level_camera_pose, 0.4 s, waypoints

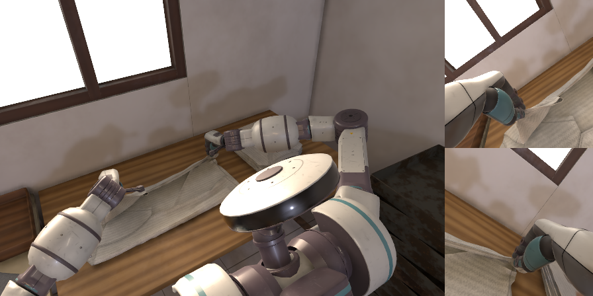R -86 888 1209, -17 94 30, -47 -34 81, 0, tips 20 48 154, 31 62 155, 5 60 154. L -426 809 854, -15 94 30, 40 34 -85, 0, tips 23 -49 153, 31 -62 155, 8 -59 154. Base. Camera 962, -2 58 81, 100 3 0
R478722552483594530453466581000t500500500i500500500m500500500 L393702464485594530540534415000t500500500i500500500m500500500 B500500500

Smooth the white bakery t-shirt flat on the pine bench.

R480724550478590538455456578000t505536484i497477489m502491495 L397711457484590540534544417000t503467485i497522489m499510495
